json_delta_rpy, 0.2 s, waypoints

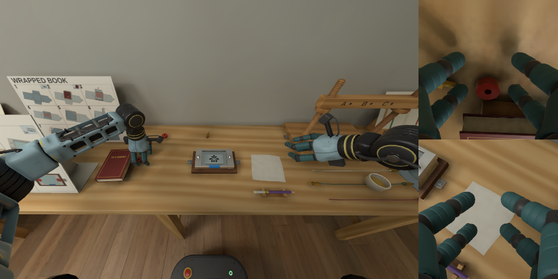R 442 -288 981, 62 35 -71, 50 -87 1, 24, tips 19 -20 131, 19 20 131, -19 20 131, -19 -20 131. L 498 283 845, -1 13 -99, -99 -11 0, 43, tips 19 30 132, 19 -30 131, -19 -30 131, -19 29 131. Base. Head 0 46. Camera 133 -1 1336, 69 0 -72, 0 -100 0

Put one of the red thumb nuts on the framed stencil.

{"right": {"position": {"x": -0.1, "y": 0.2, "z": 0.1}, "thumb": {"thumb_x": 0.0, "thumb_y": 0.2, "thumb_z": 0.0}, "index": {"index_x": 0.0, "index_y": 0.1, "index_z": 0.0}, "middle": {"middle_x": 0.0, "middle_y": 0.2, "middle_z": 0.1}, "ring": {"ring_x": 0.0, "ring_y": -0.6, "ring_z": -0.2}}, "left": {"position": {"x": -1.1, "y": 6.7, "z": -8.5}, "rotation": {"roll": 0.0, "pitch": -0.1, "yaw": 0.0}, "grip": 0.39, "thumb": {"thumb_x": 0.0, "thumb_y": 0.2, "thumb_z": 0.0}, "index": {"index_x": 0.0, "index_y": 0.1, "index_z": 0.3}, "middle": {"middle_x": 0.0, "middle_y": 0.1, "middle_z": 0.3}, "ring": {"ring_x": 0.0, "ring_y": 0.0, "ring_z": 0.3}}, "base": {"forward": -0.1, "left": 0.1, "turn_left": 0.0}}
